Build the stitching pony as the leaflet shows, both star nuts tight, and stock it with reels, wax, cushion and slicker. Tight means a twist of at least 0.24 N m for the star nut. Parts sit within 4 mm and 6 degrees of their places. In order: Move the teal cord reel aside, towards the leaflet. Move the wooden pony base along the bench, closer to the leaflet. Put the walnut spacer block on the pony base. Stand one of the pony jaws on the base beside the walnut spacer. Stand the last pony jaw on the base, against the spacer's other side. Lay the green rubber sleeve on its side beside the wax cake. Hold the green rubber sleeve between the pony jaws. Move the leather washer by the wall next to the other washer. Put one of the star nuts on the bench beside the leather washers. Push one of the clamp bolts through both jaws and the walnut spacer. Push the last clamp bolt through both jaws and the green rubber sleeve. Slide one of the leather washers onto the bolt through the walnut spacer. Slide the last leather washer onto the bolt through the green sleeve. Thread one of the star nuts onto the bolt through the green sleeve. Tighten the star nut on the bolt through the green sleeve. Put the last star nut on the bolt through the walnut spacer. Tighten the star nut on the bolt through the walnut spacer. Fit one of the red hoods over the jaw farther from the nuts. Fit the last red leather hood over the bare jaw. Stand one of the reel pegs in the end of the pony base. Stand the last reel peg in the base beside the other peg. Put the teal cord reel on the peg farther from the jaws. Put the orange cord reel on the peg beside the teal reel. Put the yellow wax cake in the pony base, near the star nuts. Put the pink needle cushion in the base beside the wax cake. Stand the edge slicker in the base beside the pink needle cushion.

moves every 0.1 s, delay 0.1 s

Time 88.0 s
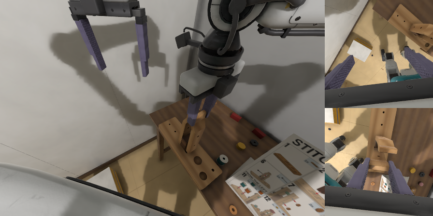C546 R530571305506600506585492552046e594503271 L474543328500600500597500474128e410486290 E515547

hold
hold
hold
R499501502
R499502503
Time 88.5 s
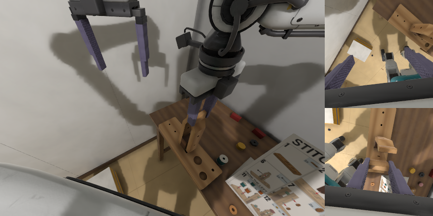C546 R530572305506600506585491552046e595503271 L474543328500600500597500474128e410486290 E515547

R499503504
R499503504501500500500
R499504502
R499504501
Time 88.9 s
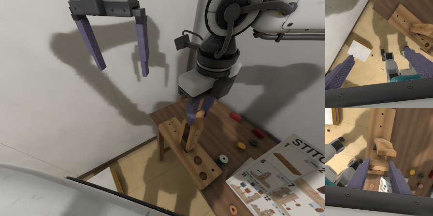C546 R530573307506600507585491552046e594503272 L474543328500600500597500474128e410486290 E515547

R500504501
R500504500
R498503499
R497501498
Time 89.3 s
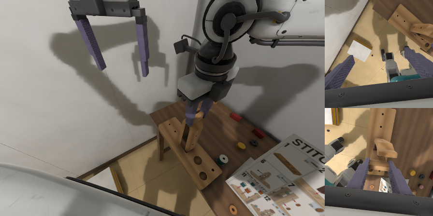C546 R529575307506600507585491552046e594504273 L474543328500600500597500474128e410486290 E515547

R499500499500500501500
R501499501499500502500
R503499502499500502500
R503500502499500502500
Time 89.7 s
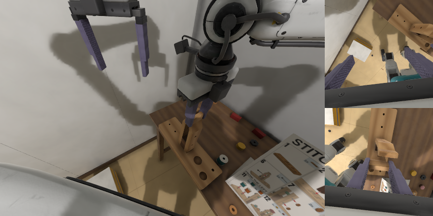C546 R529575307505600506585492552046e594505273 L474543328500600500597500474128e410486290 E515547

R504500502499500502500
R504500502498500503500
R504500503
R503501502499500502500
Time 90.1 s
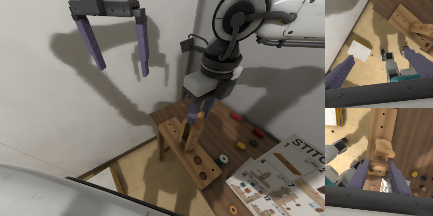C546 R531575308502600504586496552046e597506272 L474543328500600500597500474128e410486290 E515547

R503501502499500502500
R503502502499500502500
R502503502499500502500
R501503502499500501500
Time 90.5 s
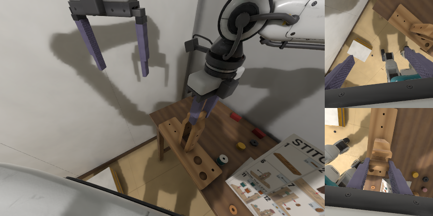C546 R533576309499600503586499552046e599508272 L474543328500600500597500474128e410486290 E515547

R500503502499500500500
R500504502499500500500
R501504501499500500500
R501504500
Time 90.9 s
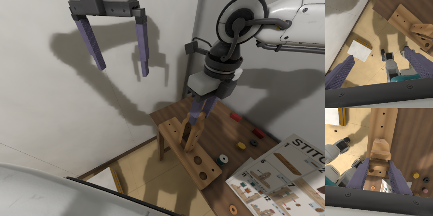C546 R533578310499600501586500552046e599509272 L474543328500600500597500474128e410486290 E515547

R500504499
R500504499
hold
hold
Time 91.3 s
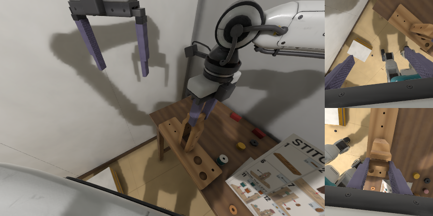C546 R533580310499600501586500552046e599510273 L474543328500600500597500474128e410486290 E515547

R500502500500500499510
R500502500500500499508
hold
hold
R500496500
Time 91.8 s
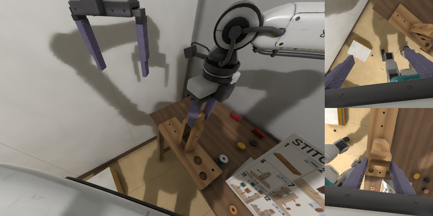C546 R533580310500600501586500552056e599510273 L474543328500600500597500474128e410486290 E515547

R500488500
R503478499e501489494
R508466498500501501500e504484489
R521461496500504501500e513485482
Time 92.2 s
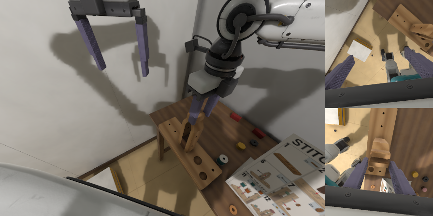C546 R534575310500600501586499552054e599508272 L474543328500600500597500474128e410486290 E515547

R541465493499506501500e525491474
R554471492499508501500e533497469
R558473491499509501500e532500467
R558474491499509501500e528501467
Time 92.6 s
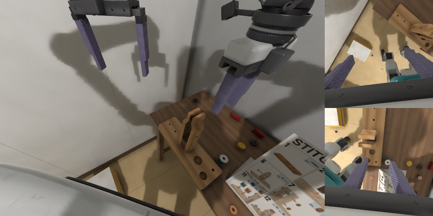C546 R549559307498600501590501544054e609504261 L474543328500600500597500474128e410486290 E515547

R559475490498509500500
R560480487498510500500
R561490483498512501500
R560501479498514501500e523513463
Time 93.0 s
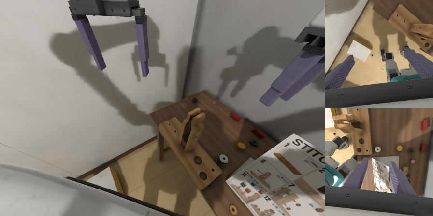C546 R576549303496600500595504531054e621506246 L474543328500600500597500474128e410486290 E515547

R557512475497516500500
R553522472497517500500
R549530469497517501500
R547533469497517501500
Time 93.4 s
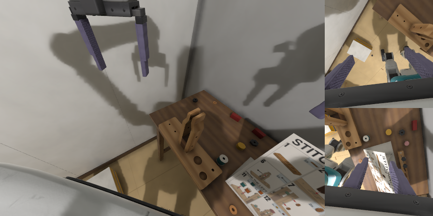C546 R601553292493600498599507507054e632514229 L474543328500600500597500474128e410486290 E515547

R546533469496517501500
R545533469496517501500
R545533469497517501500
R546533469497517500500
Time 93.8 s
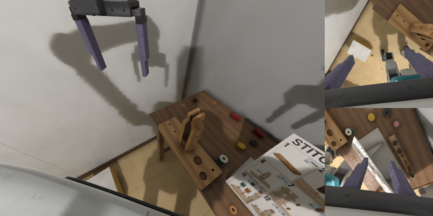C546 R621568278490599495598509481054e636528211 L474543328500600500597500474128e410486290 E515547

R546533469497517500500
R545533469497517501500
R545533469497516501500
R546533469497517501500
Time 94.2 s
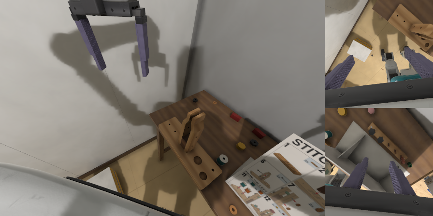C546 R641583264486599494589510455054e636537197 L474543328500600500597500474128e410486290 E515547

R545534469497517501500
R541536468496518500500
R536539466495521500500e497508490 Le500500500
R525542463495523501500e496510488
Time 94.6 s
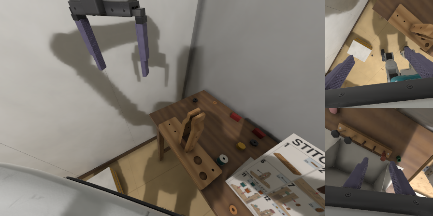C546 R661598250482598493574509433054e634540191 L474543328500600500597500474128e410486290 E515547

R510546462494525500500e493510481
R499547464493525500500e492508480
R493543471495521500500e493507483
R493536480497514500500e496505490
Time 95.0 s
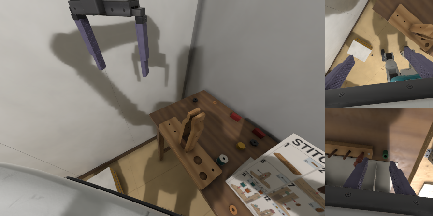C546 R667618233477597492544503410054e632544184 L474543328500600500597500474128e410486290 E515547

R496525491498506500500e499503498
R499514499e501500502
R500506501
R500501500
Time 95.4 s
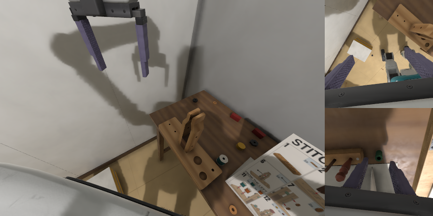C546 R665630228476597491532499405054e631545182 L474544328500600500597500474128e410486290 E515547

hold
hold
R500500500500501500480
hold
hold
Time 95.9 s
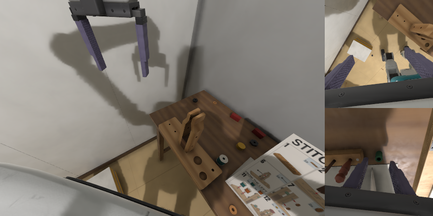C546 R665630228476597491532499405054e631545182 L474544328500600500597500474128e410486290 E515547

hold
hold
hold
R500501500
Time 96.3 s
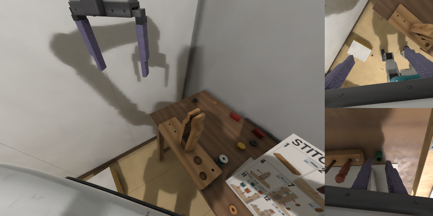C546 R665631228476597491531499405034e631545182 L474544328500600500597500474128e410486290 E515547

R501504501
R502509501
R502515501
R501517500501500500500
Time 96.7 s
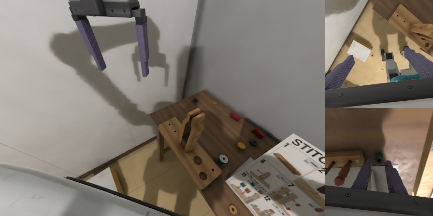C546 R665633228476597491531499405034e631545183 L474544328500600500597500474128e410486290 E515547

R501513500e504495507
R501508500
R500503501
hold
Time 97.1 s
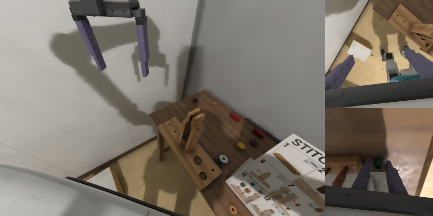C546 R666638228475597492531500405034e633543186 L474544328500600500597500474128e410486290 E515547

hold
R500500500500500500466
hold
hold
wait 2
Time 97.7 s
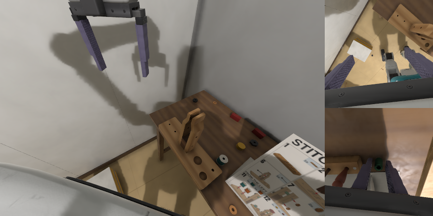C546 R666639228476597492531500405030e633543186 L474544328500600500597500474128e410486290 E515547

hold
hold
R500495500
R500487500
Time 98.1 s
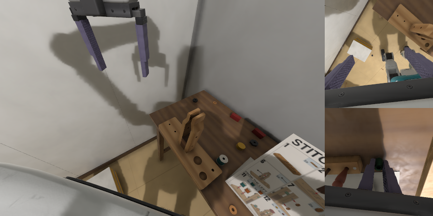C546 R666638228476597492531500405019e633543186 L474544328500600500597500474128e410486290 E515547

R499474503500499500500
R499461508500497500500
R499451514500495500500
R497446520499494500500
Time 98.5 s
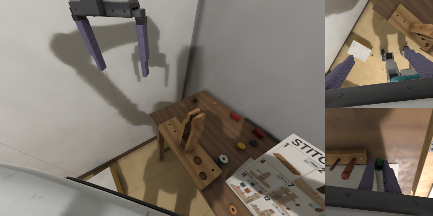C546 R665625231477597492534501406019e631543183 L474544328500600500597500474128e410486290 E515547

R490449528499493501500
R482457535499491501500
R473471541500491500500
R465484545500492500500
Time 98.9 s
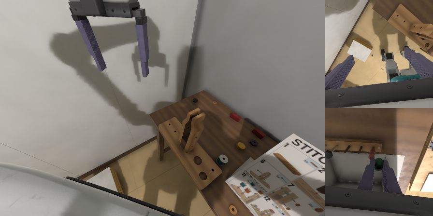C546 R660604244478597489545500411019e633541187 L474544328500600500597500474128e410486290 E515547

R461494546500493501500
R459500546500493501500
R459502546500493501500
R459503546501494501500
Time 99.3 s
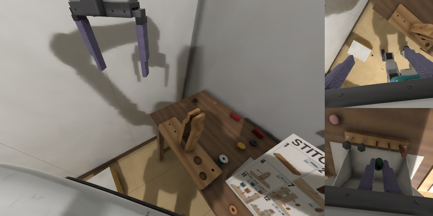C546 R643602264480597485555499416019e636538199 L474544328500600500597500474128e410486290 E515547

R458503545501494501500e501490540
R459503545501494501500e499489543
R460502546501493500500e496491545
R460503545501493500500e492492549
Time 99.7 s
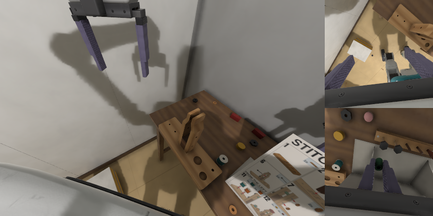C546 R624603284480597484563499422019e637534218 L474544328500600500597500474128e410486290 E515547

R459506544501494500500
R458509542501494500500
R457517537500494501500
R457526531501495501500
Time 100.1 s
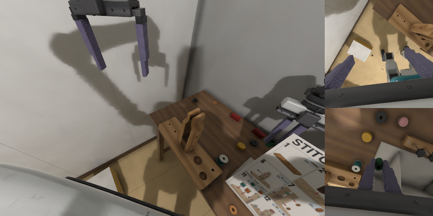C546 R606606303482597481571499429019e632531240 L474543328500600500597500474128e410486290 E515547

R461538519501496500500
R466546507
R473546501501499500500e491517515
R480542499501499501500e493515510
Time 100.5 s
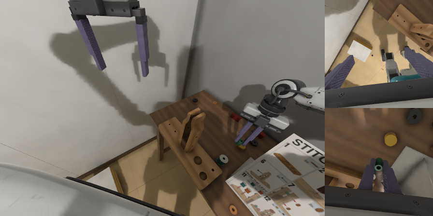C546 R589624310483597480574499433019e625537254 L474543328500600500597500474128e410486290 E515547

R489530499
R497519499
R500509500
hold
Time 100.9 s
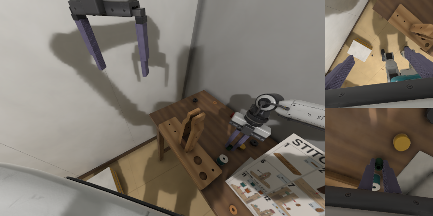C546 R585635310482597481574500433019e622543258 L474543328500600500597500474128e410486290 E515547

hold
R501502500
R501505500
R500506500
R500506500500500499500
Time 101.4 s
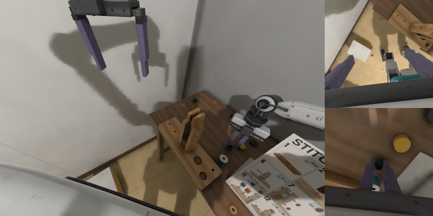C546 R585637310482597481574500433019e622543258 L474543328500600500597500474128e410486290 E515547

hold
R500501500
hold
hold
R500500500500500500515
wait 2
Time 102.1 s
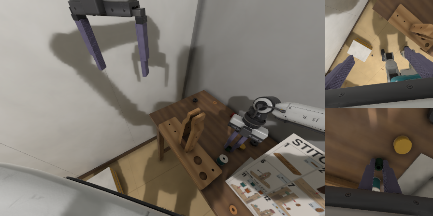C546 R585638310483597481574500433019e622544258 L474543328500600500597500474128e410486290 E515547

hold
hold
hold
R501495501
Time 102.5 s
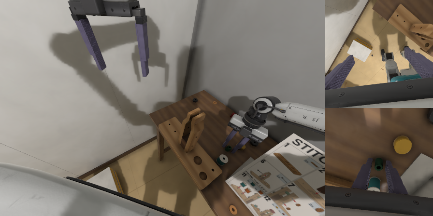C546 R585638310483597481574500433034e622544258 L474543328500600500597500474128e410486290 E515547

R502487502
R503481504
R504478504
R503482504
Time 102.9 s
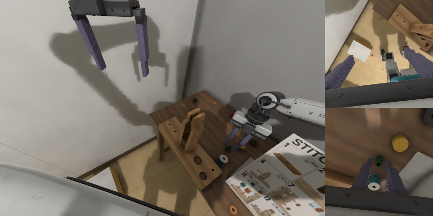C546 R586632311483597481574500433034e622542258 L474543328500600500597500474128e410486290 E515547

R501492501
hold
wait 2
Re497490505
Re495480507 Le500500500
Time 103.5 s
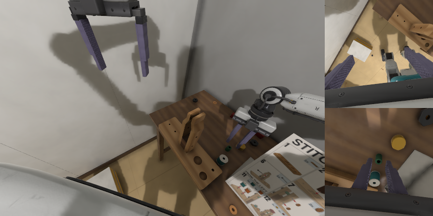C546 R586629312483597481574500433034e623540257 L474543328500600500597500474128e410486290 E515547

Re492469509
Re492475508
R500500500e491480508
Re490480508
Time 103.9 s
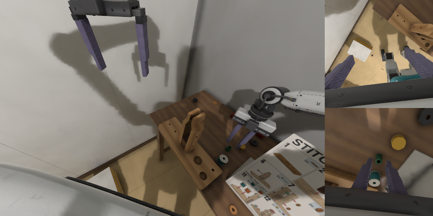C546 R586629312483597481574500433034e620531260 L474543328500600500597500474128e410486290 E515547

Re489481508
Re487480509
Re488483508
hold
